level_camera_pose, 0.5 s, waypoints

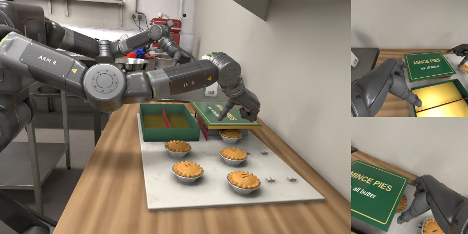R 220 272 818, -7 91 42, 99 0 17, 72, tips 15 -12 123, 16 105 124, 6 44 74, -10 41 65, -22 39 59. L 51 193 1111, 7 77 -63, -96 -12 -26, 72, tips 15 12 123, 15 -105 124, 6 -44 75, -10 -40 67, -22 -39 60. Base. Camera 375, 2 33 95, 100 -7 0
R555568454493591542599500517072t500500500i500500500m500500500r500500500l500500500 L513548528507577437404488474072t500500500i500500500m500500500r500500500l500500500 B500500500

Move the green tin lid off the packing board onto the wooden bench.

R555568455493591542599500517071l500500499 L523553529507589455402498482072i500500501
